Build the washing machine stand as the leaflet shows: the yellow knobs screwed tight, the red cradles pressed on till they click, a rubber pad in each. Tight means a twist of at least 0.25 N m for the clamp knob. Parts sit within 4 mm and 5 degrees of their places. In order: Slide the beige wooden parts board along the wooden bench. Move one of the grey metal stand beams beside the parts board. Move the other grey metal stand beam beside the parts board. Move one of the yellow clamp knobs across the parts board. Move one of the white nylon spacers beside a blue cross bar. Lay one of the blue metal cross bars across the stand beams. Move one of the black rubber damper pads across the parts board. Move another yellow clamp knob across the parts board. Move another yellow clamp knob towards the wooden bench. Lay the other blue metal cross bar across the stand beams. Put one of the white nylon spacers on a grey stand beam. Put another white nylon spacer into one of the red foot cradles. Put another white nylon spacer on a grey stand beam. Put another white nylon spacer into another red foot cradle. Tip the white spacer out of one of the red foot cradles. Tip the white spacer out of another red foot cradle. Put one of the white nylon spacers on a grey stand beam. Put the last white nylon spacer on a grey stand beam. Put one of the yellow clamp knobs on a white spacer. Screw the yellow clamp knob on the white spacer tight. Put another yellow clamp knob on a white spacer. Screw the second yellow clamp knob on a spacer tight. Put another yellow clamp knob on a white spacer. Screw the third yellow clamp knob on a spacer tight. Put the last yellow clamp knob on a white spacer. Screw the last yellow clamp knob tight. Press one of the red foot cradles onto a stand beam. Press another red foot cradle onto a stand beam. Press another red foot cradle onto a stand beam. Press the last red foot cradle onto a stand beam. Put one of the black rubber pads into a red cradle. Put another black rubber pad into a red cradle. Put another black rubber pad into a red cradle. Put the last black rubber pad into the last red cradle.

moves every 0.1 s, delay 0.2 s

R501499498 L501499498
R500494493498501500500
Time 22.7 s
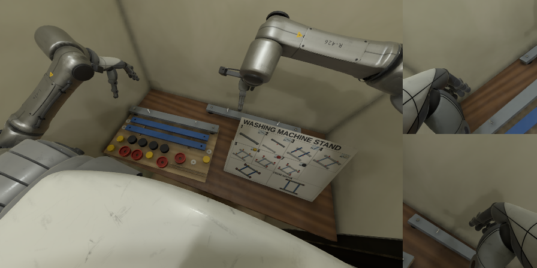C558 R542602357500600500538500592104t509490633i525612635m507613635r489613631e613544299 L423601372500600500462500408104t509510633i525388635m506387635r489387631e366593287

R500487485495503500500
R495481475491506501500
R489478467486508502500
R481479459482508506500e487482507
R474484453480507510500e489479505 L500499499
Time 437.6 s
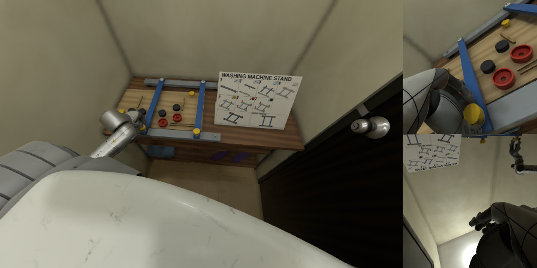C558 R571632213549418528441491580104t509490633i525612635m507613635r489613631e533604137 L420660361500600500505500400032t515474633i525424636m505428635r489456566e381618258

Lt500501500i499500500m501498500
Li500502500m500500501
Lt500500501m500500501r500500503
Lm500499501r500500504
Li501500500r500500504
L501499500500499500500
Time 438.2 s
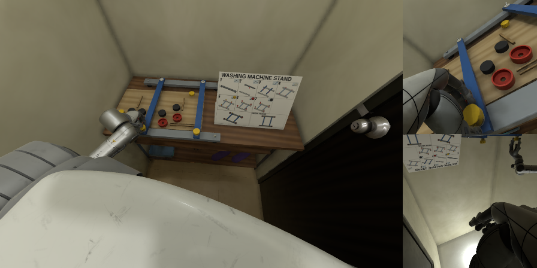C558 R571632213549418528441491580104t509490633i525612635m507613635r489613631e533604137 L420660361500600500504500400037t514477634i525423635m506424635r489456568e381618258

Lm501499500
L501499500500498500500r500500501
L501500500500494500500e504504502
L501500500500480500500
L501500500500465500500
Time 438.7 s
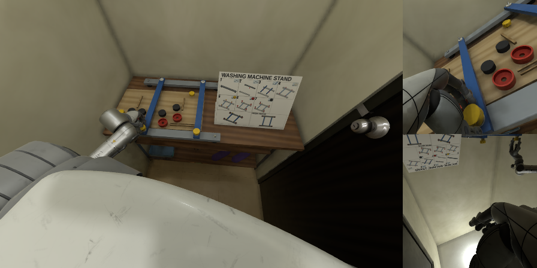C558 R571632213549418528441491580104t509490633i525612635m507613635r489613631e533604137 L420660361500600500507500400038t514477634i526423635m507422635r489456571e381619258

L502499500500456501500
L503500501500453501500
L503500501499453501500e557530528
L502500500499457501500
L502500500499472501500
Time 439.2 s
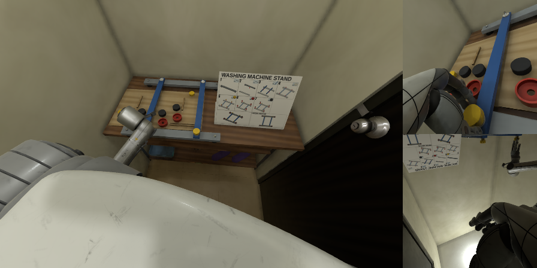C558 R571632213550418528441491580104t509490633i525612635m507613635r489613631e533604137 L420660361501600501567500426038t514477634i526423635m507422635r489456571e401634262

hold
hold
hold
L500499499
Lt500499500i500501500m500502500
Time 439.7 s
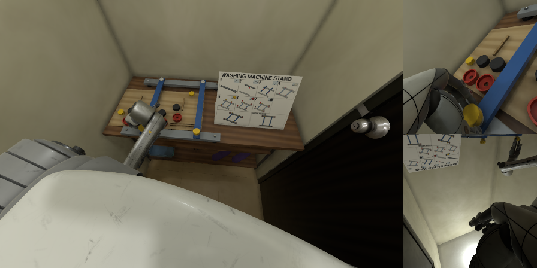C558 R571632213550418528441491580104t509490633i525612635m507613635r489613631e533604137 L420660361500600500587500451038t514477634i526423635m507422635r489456571e416639270

Lt501496500i500504500m500505500
L500500500500501500500m500505500
L500500500500502500500t501496500i500504500m500505500
L500499500500505500500t500501500i500504500m500500499
L500499500500518501500t500494499i499502500m500504499
L500500500500532500500t502477494i498510497m499511496r500500497e460485480
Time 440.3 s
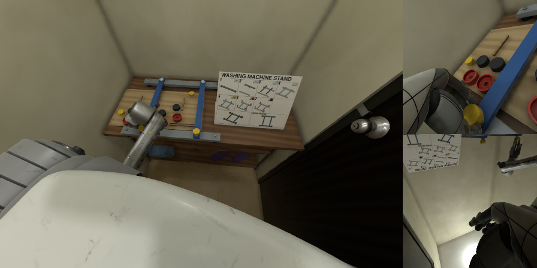C558 R571632213550418528441491580104t509490633i525612635m507613635r489613631e533604137 L420660361500600500587500450032t515474634i526426635m507426636r489456571e415639270

L501500500500539500500t504462486i498517494m499518493
L501499499500538499500t505458483i498520493m499519492r500500497
L499499499500525499500t505459482i498520493m500521491r500500497
Lt504461483r500500497
L499499500t503463484i498518494m501520491r500500497
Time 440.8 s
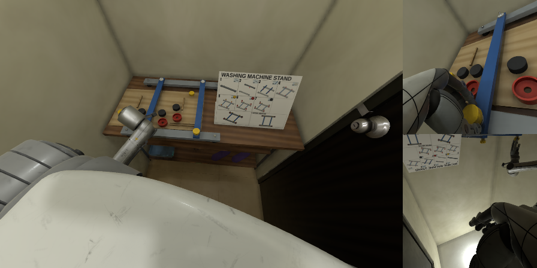C558 R571632213550418528441491580104t509490633i525612635m507613635r489613631e533604137 L421660361499600500552500415027t515471633i525429635m505427635r489456568e398632263

L499499500501502500500t503467487i498516495m501518493r500499497
Lt502470489i498514496m501517494r500499497
L499499500t501473490i498513496m501515494r500499497
Lt501480494i499510497m501511496
Lt500493498i500504499m501504498r500500501
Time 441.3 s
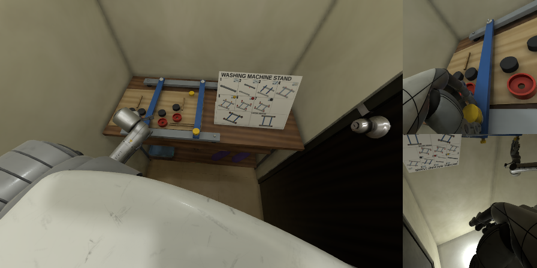C558 R571632213550418528441491580104t509490633i525612635m507613635r489613631e533604137 L420660361499600501546501411027t515471634i526428635m505427635r489455564e395630260

Lt500501500i501500500m501500500
Li500499500m500499500
hold
Lt500499500i499499500m499499500
Lt500501500i500497500m500497500
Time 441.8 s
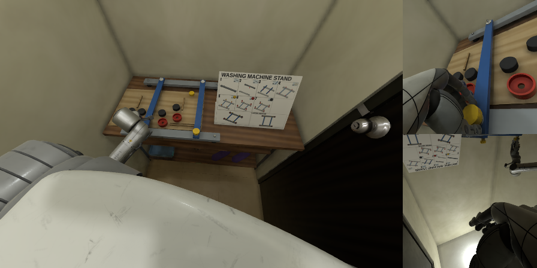C558 R571632213550418528441491580104t509490633i525612635m507613635r489613631e533604137 L420660361500600501545501411031t515474634i526427635m505425636r489455564e395630260

Lt500503500i500495500m500496500
Lt500503499i500496500m500498500
Li500499500
Lt500501500i500502500r500501502
Li500501500m501500500r500501505
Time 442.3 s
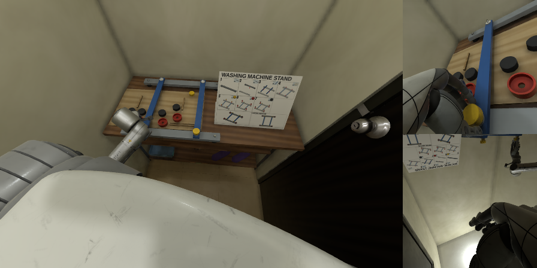C558 R571632213549418528441491580104t509490633i525612635m507613635r489613631e533604137 L420660361500600501544501410038t514476633i526422635m505422636r489455564e395630260

Lm502500500r500501506
Lt500499501
Lr500500503
L501498500
L501492500i500499500e496496504
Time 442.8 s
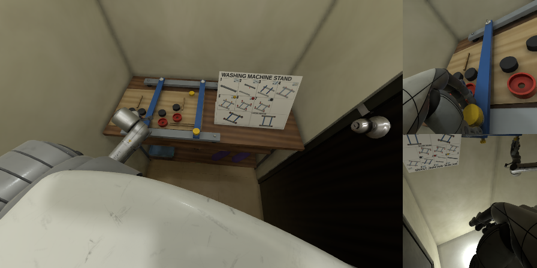C558 R571632213549418528441491580104t509490633i525612635m507613635r489613631e533604137 L420660361500600501544501410038t514477634i526423635m506422636r489457570e395630260

L501484501
L500476504
L500471505
L500473501
L502479497
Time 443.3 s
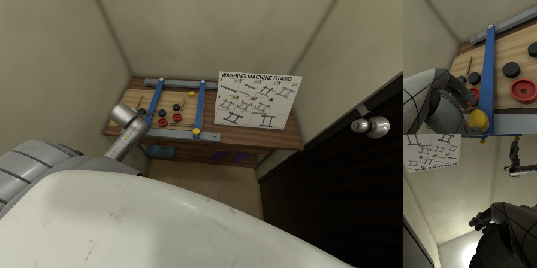C558 R571632213549418528441491580104t509490633i525612635m507613635r489613631e533604137 L420653362500600501544501410038t514476634i526422635m507422636r489456571e393629263

L502489496
hold
L501499499
hold
B501500499
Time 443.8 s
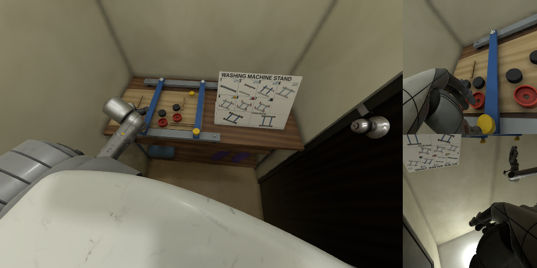C558 R571632213549418528441491580104t509490633i525612635m507613635r489613631e533604137 L420646361500600501544501410038t514476634i526422635m507422636r489456571e392628266

B508504493
B521510481
B535516468
B546520458
B553522452
B554522451
